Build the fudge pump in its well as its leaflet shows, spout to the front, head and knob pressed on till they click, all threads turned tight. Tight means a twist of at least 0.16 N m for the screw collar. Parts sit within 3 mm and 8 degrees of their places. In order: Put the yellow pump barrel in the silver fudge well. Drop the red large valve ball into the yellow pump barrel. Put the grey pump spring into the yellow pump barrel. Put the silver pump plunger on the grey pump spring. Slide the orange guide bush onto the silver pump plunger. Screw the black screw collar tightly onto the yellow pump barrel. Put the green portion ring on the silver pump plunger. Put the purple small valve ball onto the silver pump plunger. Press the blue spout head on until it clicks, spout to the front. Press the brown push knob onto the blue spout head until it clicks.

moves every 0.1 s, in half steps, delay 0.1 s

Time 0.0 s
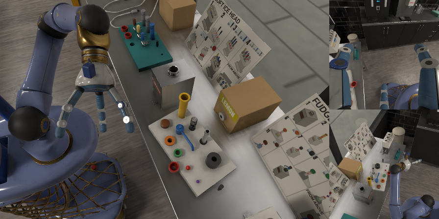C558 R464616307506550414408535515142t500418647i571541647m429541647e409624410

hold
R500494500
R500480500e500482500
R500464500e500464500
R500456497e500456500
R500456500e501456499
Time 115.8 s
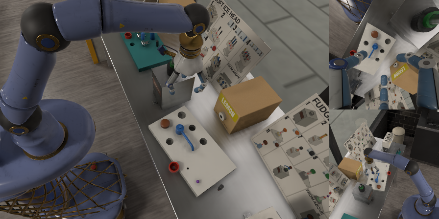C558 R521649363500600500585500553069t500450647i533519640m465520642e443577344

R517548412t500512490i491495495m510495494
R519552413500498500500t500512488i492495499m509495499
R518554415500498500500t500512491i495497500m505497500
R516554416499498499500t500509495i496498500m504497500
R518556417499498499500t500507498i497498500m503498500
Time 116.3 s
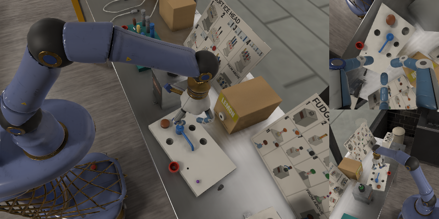C558 R526663338500600501583500555037t500468635i520512633m479512633e448580336

R518558417500498500500t500505499i498499500
R516560419499496499500t500505500m502499500
R516562422t500505500
R515564423499498499500t500503499i498499498m502499498
R515566426500498500500t500504498i495497497m505497497
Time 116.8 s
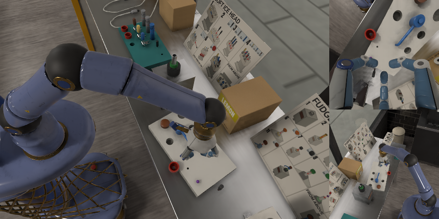C558 R531678317500600500582500557027t500476633i517510633m482510633e456588326

R514566436500498500500t500500499i499499500m501499500
R510562449499498499500t500502499i497498499m503498499
R505548469t500500502i503502502m497501502
R504530484t500501501
R501514496t500500501
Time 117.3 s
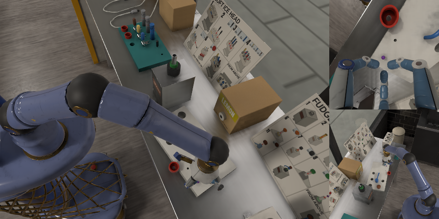C558 R534697300500600500581500559020t500480632i515508631m485508632e464598318

Rm499501500
hold
hold
R500500500
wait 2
R499510501
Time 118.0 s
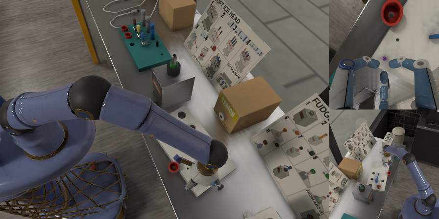C558 R534699299500600500581500559024t500480633i517510633m483510632e464599318

R499522501
R499532501
R500538500
R500530500
R500518500
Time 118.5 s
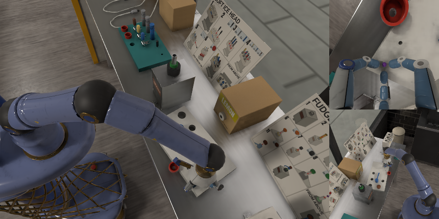C558 R534707299500600500581500559024t500480633i517510633m483510632e466602317

hold
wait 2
Rt500503500i498498500m502499500
Rt500505500i496497500m504498500
Rt500505500i496497500m504498500
Rt500504500i495498500m504498500
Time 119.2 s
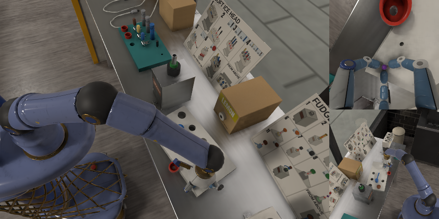C558 R534708299500600500581500559020t500483633i516509633m484509632e467604317

Rt500504500i495498500m504498500
Rt500504500i495498500m504498500
Rt500504500i495497500m504498500
R500502500t500499500i500500499m504497500
Rt500501498i497498497m502499498
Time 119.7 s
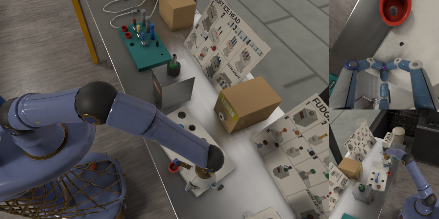C558 R534708299500600500581500559009t500488633i510507634m489506633e467603317

R500504500501500501500t500503497i495496496m504497496
Rt500506496i492495494m506497494
R499504499t500505497i493496496m505497496
Rt500504498i495497497m505498497
Rm504498498
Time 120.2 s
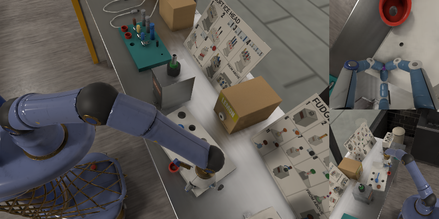C558 R534708299500600500581500559007t500488632i510506632m490505632e467604317

Ri495496497m505497497
Rt500504498i494496496m506497496
R500504500
hold
hold
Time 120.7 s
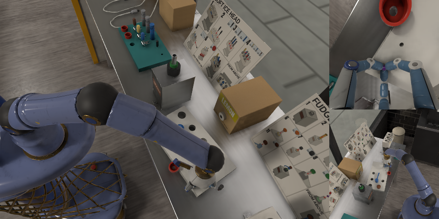C558 R534708299500600500581500559007t500488632i509506632m490506631e467604317

R500490500
R500476503
R496454516499498499500i495496497m505497497
R494436533500496500500t500503499i496497498m504498498
R490426551500494500500
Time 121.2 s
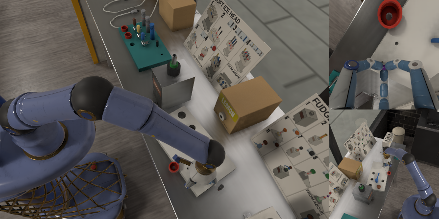C558 R534703301500600500581500559007t500488632i510506632m490506632e465600318

R488426563500494500500t500504498i495496497
R486428570501494501500t500504497i494496496m505497496
R486432575501494501500t500505497i493495495m506496496
R487436578500494503500
R485436580499494501500
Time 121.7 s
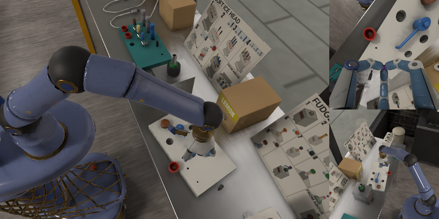C558 R530681320500600500577500564007t500488632i510506633m490505632e457588327

R487440581500494500500m506497496
R485442582501494501500
R484444584501494501500
R484446584501494501500
R482450585501494501500
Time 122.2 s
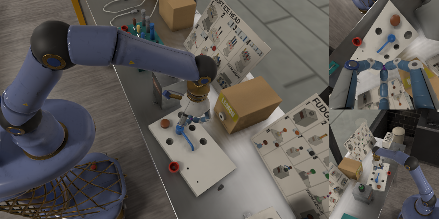C558 R526665343500600500573500568007t500488632i510506632m490505632e449580336

R484452587500494500500
R484454590500496500500
R484454590501496501500t500503498i496497497m504498498
R481460590501494501500
R483464591500494500500t500504497i495496496m504497497
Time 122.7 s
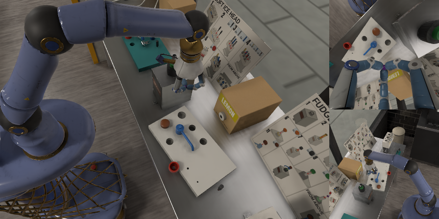C558 R521652368500600500570500572007t500488632i510506633m490506632e444578345

R483468594500494500500t500503498i496497497m504498497
R483476594501494501500
R481486590501494501500
R484496581500496500500t500504497i495496496
R490502557t500503498i496497497
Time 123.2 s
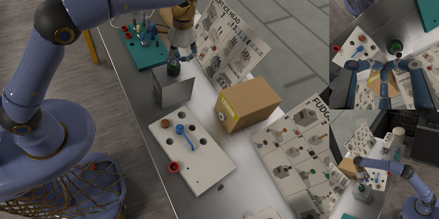C558 R517645391500600500566500575007t500488632i510506633m490506632e445580355

R494506533
R498504514
hold
hold
hold
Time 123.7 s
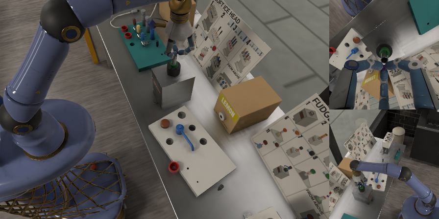C558 R515646400500600499565500576007t500488632i510506633m490506632e446582359

hold
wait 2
R494502500
R489504503
R489506503
R493506502
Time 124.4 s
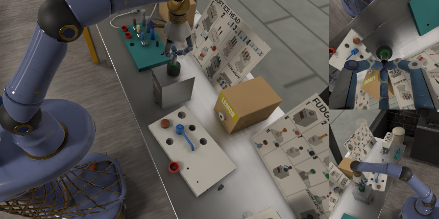C558 R514647400500600500565500576007t500488632i510506633m490506632e445582359

R497506500
R500506500
R500504500
hold
hold
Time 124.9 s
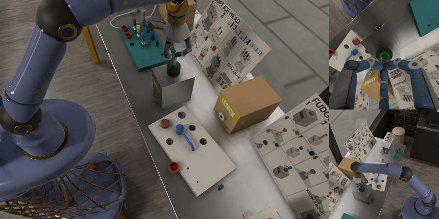C558 R513648401500600500565500576007t500488632i510506633m490506632e444581359

Ri497497498m503498498
Rt500501499i499499499m501499499
Rt500499500i501500500m499500500
R500500500t500499500i501501500m499501500
Rt500498500i502501500m498501500
Rt500497500i502501500m498501500
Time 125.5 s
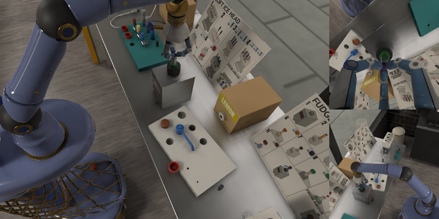C558 R513648401500600500565500576010t500487632i511506633m489506632e444581358

Rt500494500i505503500m495503500
Rt500494500i506504500m494504500
Rt500495500
hold
hold
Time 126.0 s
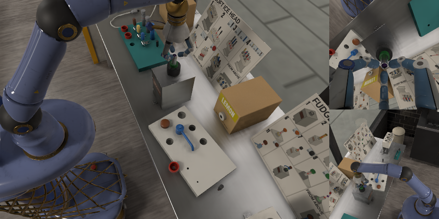C558 R513648401500600500565500576024t500480632i517510633m483510632e444581359

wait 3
Rt500498503i502501502m498501503
Rt500485511i513507510m486508511
Rt500464516i532518516m467519516
Rt500449512i546526512m454526512
Rt500459504i541524503m460523503
Rt500472498m475514498
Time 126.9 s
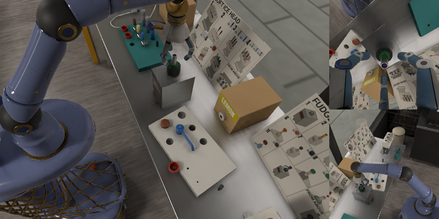C558 R513648401500600500565500576072t500455647i537522647m462522647e444581359

hold
hold
hold
R500488500500498500500t500508500i495497501m505497500
R500474497t500512500i490494501m510494500
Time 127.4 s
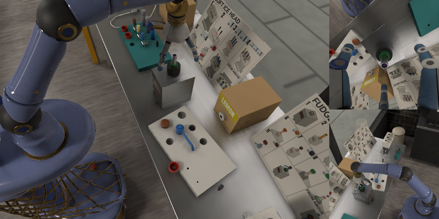C558 R513648401500600500565500576142t500418647i571541646m429541647e444581359

R502456483500498500500t500511499i489494500m510495499
R505446466500496500500t500508499i491495499m509495499
R507464440500494500500t500506499i491495499m509495499
R511492419500494500500t500505500i490494500m510494500
R512520409500494500500t500505500i490494500m511494500
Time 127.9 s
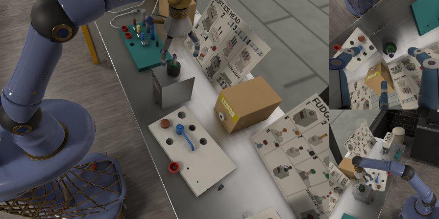C558 R514639395501600500563500578120t500432647i558534647m441534647e443579355

R512540412499492501500t500506500i489494500m511494500
R511552419499494501500t500508500i490494500m511494500
R509562426500494500500t500508500i490494500m511494500
R508568430500494500500t500509500i490494500m510494500
R508572436500494500500t500509500i490494500m510494500
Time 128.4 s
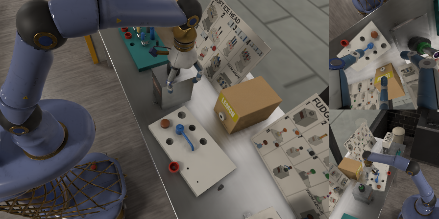C558 R517650370500600500557500582087t500443646i542524647m458524646e441575345

R508578445499494499500t500509500i490494500m510494500
R506582450499494499500t500510500i496497500m504497500
R503586459500492500500t500512500i496497500m504497500
R503588467500492500500t500512500
R502584477t500501500i497498500m503498500
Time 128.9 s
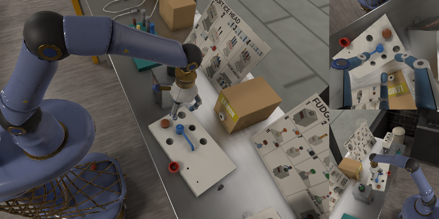C558 R519672355500600501552500586060t500458647i531518647m469518647e446578340

R501574487499496499500t500503499i492496498m508496498
R501554493t500504500i499500500m501500500
R500532497t500505499i497499499m503499499
R499514499t500500501i503502501m497502501
Rt500501501
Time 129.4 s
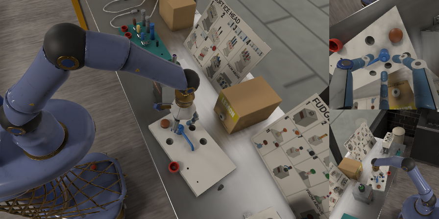C558 R520690351499600500549500587047t500465646i526515646m474515646e453584339

Rt500501501
Rt500502500
hold
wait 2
R503510500
R503524500
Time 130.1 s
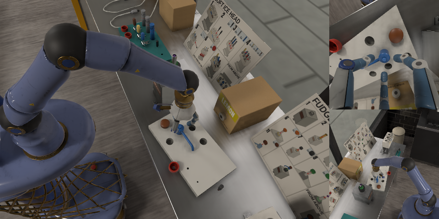C558 R519690351500600500549500587050t500467647i528516647m472516647e453584339

R501534499
R500536500501500499500
R500528500
R500518500
hold
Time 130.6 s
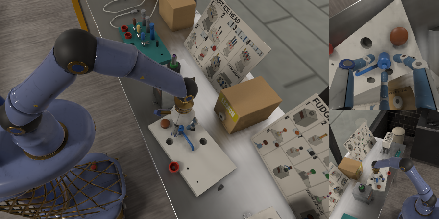C558 R520699351500600500549500587050t500467647i528516647m472516647e456587339

hold
hold
Rt500505500i496497500m504497500
hold
Rt500505500i496497500m504497500
Rt500505500i495498500m504498500
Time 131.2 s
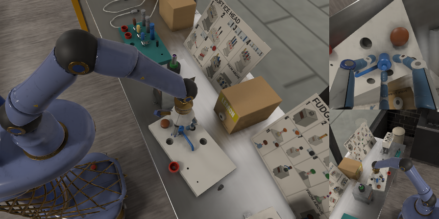C558 R520700351500600500549499587044t500471647i526515647m474515647e457587339

Rt500505500i495498500m504498500
Rt500505500i495498500m504498500
Rt500505500i496497500m504498500
Rt500501500i500499500m504498500
Rt500502499i498499499m501499499
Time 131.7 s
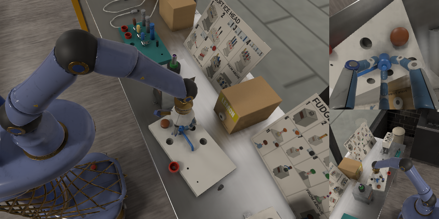C558 R520700351500600500549499587032t500477647i521513647m479512647e457587339

Rt500511495i486492493m513493494
Rt500521490i475485485m523486486
hold
R500494500
R500484500500502500500i477486487
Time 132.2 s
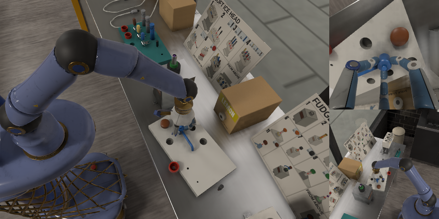C558 R520700351500600500549499587028t500479646i519512646m481511646e457587339

R499470501500510500500
R497458506500522500500
R497450511500530500500
R499446516501534501500i476485486m524487486
R498446517501536501500t500522489i473484483m527485483
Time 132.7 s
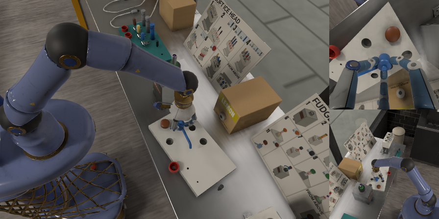C558 R520692352501600500559499581028t500479646i519512646m481511646e452583341

R496444521499538501500t500525487i471482480m530484480
R496446524499538501500t500526486i469481479m531483479
R498448526500536500500
R496448527500536500500t500525486
R495448528500536500500
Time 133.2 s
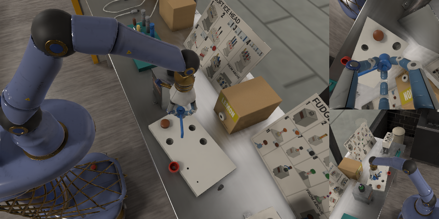C558 R519677358500600500584500555027t500479646i519512646m481511646e446579345

R497448530500536500500
R495450531501536501500
R494452533501536501500
R495452531500536500500
R494452533500536500500
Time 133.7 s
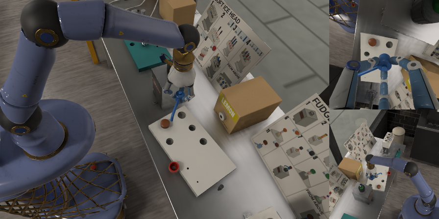C558 R517661367500600500598499519027t500480646i519512646m481511646e441576349

R494454536500536503500
R495456537500536503500
R494456538500536500500
R493458540500536500500
R494460541500536500500
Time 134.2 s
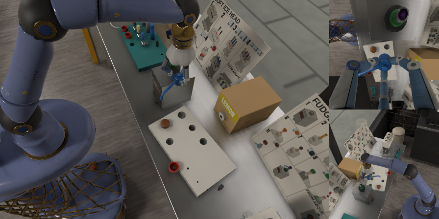C558 R516648377500600500599500483027t500480646i519512646m481511646e439576353

R494462544500536500500
R493464545500536500500
R491470547500534500500
R493478548501532501500
R494488544501524501500
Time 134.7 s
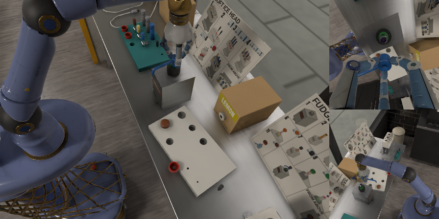C558 R514638389500600499587499451027t500480646i519512646m481511646e439578359

R495496534500514500500m532484478
R496502521t500522488i472483481m529485481
R497500509t500517492i478486487m523488487
hold
hold
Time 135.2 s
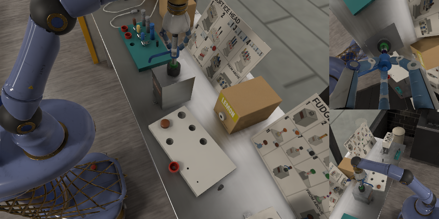C558 R513637397500600499580500440027t500480646i519512646m481511646e440580363

hold
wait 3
R501502501
R502504504
R500504508500502500500
R502504510499502501500
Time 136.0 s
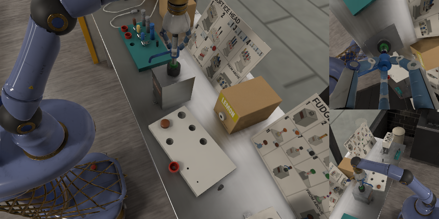C558 R513637398500600500580500440027t500479646i519512646m481511646e440580363

R502506510
R500508508
R500506508
R500506506
R502510504
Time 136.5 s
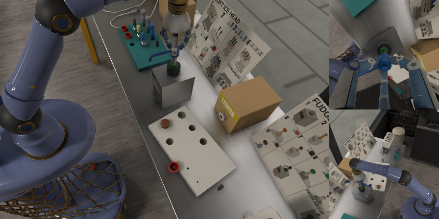C558 R513639401499600499580500440027t500479646i519512646m481511646e441582365

R500510503499500501500
R500510500
R500510500
R500510500t500518491i477486486m524488486
R500512500t500521489i474484483m527486483
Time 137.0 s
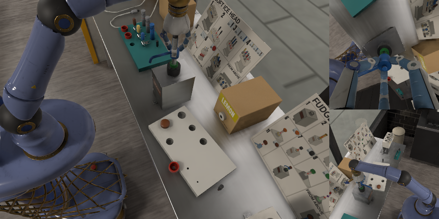C558 R513642401499600498580500440027t500479646i519512646m481511646e442582366

R500514500t500524487i471482480m530484480
R500514500t500525486i469481479m532483478
R500516500
R503518500
R503520500i469482479m531483479
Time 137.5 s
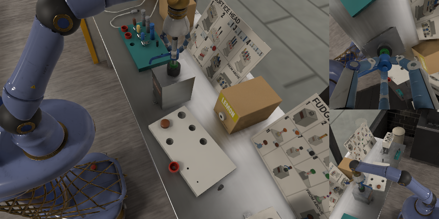C558 R513643401499600499580500440027t500480646i519512646m481511645e442582366

R501520501
R500512500
R500508500
R500504500
R500502500
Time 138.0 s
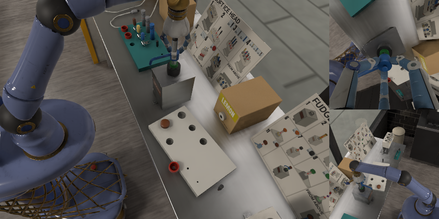C558 R513644401499600498580500440027t500480646i519512646m481511646e442582366

hold
R501502499
hold
R500502500
hold
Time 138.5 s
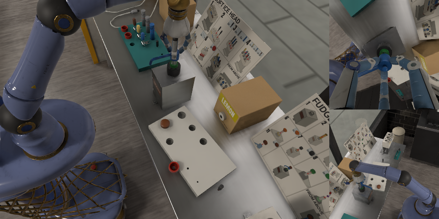C558 R513644401499600498580500440027t500480646i519512646m481511646e442582366

hold
hold
hold
Rt500523488i470482480m530484480
Rt500511495i484491492m516492492
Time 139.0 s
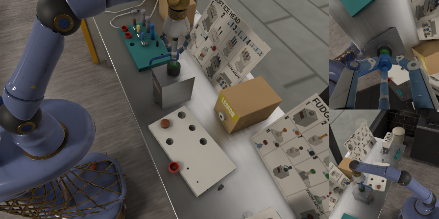C558 R513644401499600498580500440027t500480646i519512646m481511646e442582366

Rt500499500i499500500m501500500
Ri501500500m499500500
Rt500499500i501501500m499501500
Rt500499500i501501500m499501500
Rt500497500i502501500m498501500
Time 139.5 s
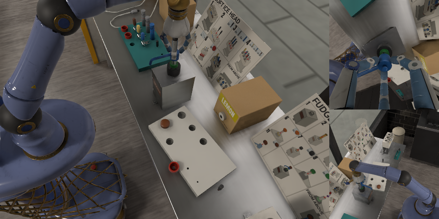C558 R513644401499600498580500440031t500478646i521513646m479512646e442582366

Rt500489500i508504500m492505500
Rt500488500i510505500m489506500
Ri508504500m492504500
hold
hold
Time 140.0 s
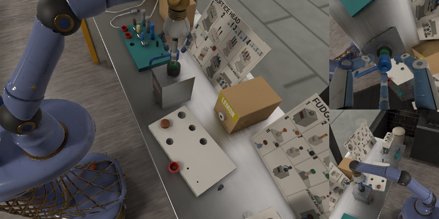C558 R513644401499600498580500440054t500465646i530518647m470518646e442582366

hold
R500492500
R500478500
R498456493500504500500
R497434483500510500500
R492448459501516499500
